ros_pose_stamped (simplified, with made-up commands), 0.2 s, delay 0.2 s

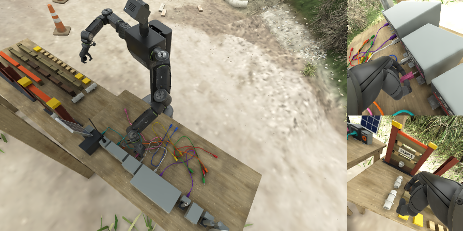R 387 -350 171, -2 26 -97, 100 8 0, 15, tips 14 20 91, 14 59 92, 6 37 62, -8 34 56, -18 33 50. L 592 510 38, 29 -9 -95, 19 -97 15, 3, tips 14 -28 90, 15 -50 92, 5 -38 53, -9 -35 47, -18 -35 43. Base. Camera 754 871 1182, -43 -31 -85, -69 72 9
right_pose: {position: {x: 0.3869, y: -0.3500, z: 0.1711}, orientation: {x: -0.673, y: -0.728, z: -0.088, w: 0.095}}
right_gripper: {position: 0.0153}
right_thumb: {thumb_x: 0.0136, thumb_y: 0.0201, thumb_z: 0.0907}
right_index: {index_x: 0.0142, index_y: 0.0590, index_z: 0.0916}
right_middle: {middle_x: 0.0055, middle_y: 0.0369, middle_z: 0.0624}
right_ring: {ring_x: -0.0083, ring_y: 0.0342, ring_z: 0.0556}
right_little: {little_x: -0.0175, little_y: 0.0331, little_z: 0.0501}
left_pose: {position: {x: 0.5916, y: 0.5102, z: 0.0378}, orientation: {x: 0.983, y: 0.105, z: 0.139, w: 0.062}}
left_gripper: {position: 0.0028}
left_thumb: {thumb_x: 0.0144, thumb_y: -0.0284, thumb_z: 0.0904}
left_index: {index_x: 0.0154, index_y: -0.0499, index_z: 0.0923}
left_middle: {middle_x: 0.0055, middle_y: -0.0378, middle_z: 0.0529}
left_ring: {ring_x: -0.0085, ring_y: -0.0352, ring_z: 0.0469}
left_little: {little_x: -0.0183, little_y: -0.0353, little_z: 0.0427}
base: {forward: 0.0000, left: 0.0000, turn_left: 0.000}

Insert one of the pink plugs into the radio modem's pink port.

right_pose: {position: {x: 0.3866, y: -0.3499, z: 0.1713}, orientation: {x: -0.673, y: -0.728, z: -0.089, w: 0.095}}
right_gripper: {position: 0.0151}
right_thumb: {thumb_x: 0.0137, thumb_y: 0.0201, thumb_z: 0.0907}
right_index: {index_x: 0.0142, index_y: 0.0588, index_z: 0.0910}
right_middle: {middle_x: 0.0056, middle_y: 0.0369, middle_z: 0.0623}
right_ring: {ring_x: -0.0084, ring_y: 0.0341, ring_z: 0.0548}
right_little: {little_x: -0.0173, little_y: 0.0331, little_z: 0.0501}
left_pose: {position: {x: 0.5996, y: 0.5113, z: 0.0380}, orientation: {x: 0.983, y: 0.105, z: 0.139, w: 0.062}}
left_gripper: {position: 0.0000}
left_thumb: {thumb_x: 0.0180, thumb_y: -0.0522, thumb_z: 0.0742}
left_index: {index_x: 0.0202, index_y: -0.0266, index_z: 0.0747}
left_middle: {middle_x: 0.0055, middle_y: -0.0379, middle_z: 0.0528}
left_ring: {ring_x: -0.0088, ring_y: -0.0345, ring_z: 0.0477}
left_little: {little_x: -0.0180, little_y: -0.0353, little_z: 0.0425}
base: {forward: -0.0001, left: 0.0001, turn_left: 0.000}
